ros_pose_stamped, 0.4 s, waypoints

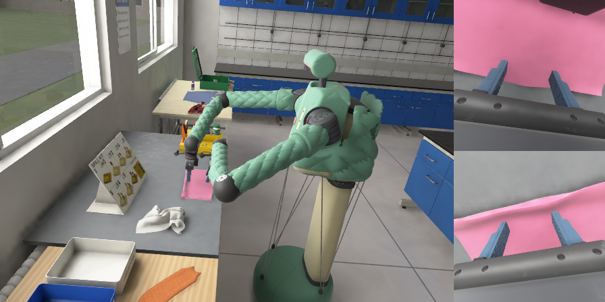R 734 0 47, 5 0 -100, 6 -100 0, 70. L 624 -5 48, 27 2 -96, 5 -100 0, 69. Base. Camera 544 1641 978, -1 -91 -42, -100 -2 8
right_pose: {position: {x: 0.7343, y: -0.0003, z: 0.0470}, orientation: {x: 0.999, y: 0.029, z: 0.025, w: 0.000}}
right_gripper: {position: 0.0704}
left_pose: {position: {x: 0.6239, y: -0.0049, z: 0.0475}, orientation: {x: -0.990, y: -0.027, z: -0.139, w: 0.004}}
left_gripper: {position: 0.0695}
base: {forward: 0.0000, left: 0.0000, turn_left: 0.000}

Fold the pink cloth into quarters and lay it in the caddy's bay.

right_pose: {position: {x: 0.7344, y: 0.0000, z: 0.0159}, orientation: {x: 0.999, y: 0.029, z: 0.027, w: 0.001}}
left_pose: {position: {x: 0.6238, y: -0.0056, z: 0.0160}, orientation: {x: -0.990, y: -0.026, z: -0.138, w: 0.004}}
base: {forward: 0.0000, left: 0.0001, turn_left: 0.000}
